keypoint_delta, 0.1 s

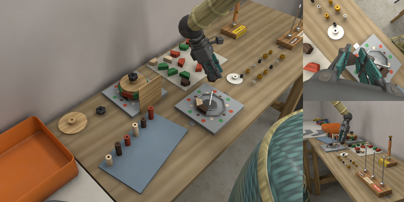R 241 763 904, 49 87 -10, -23 1 -97, 24. Camera 865, -2 71 70, 100 2 0

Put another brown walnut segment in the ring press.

R506503489497501473488500489
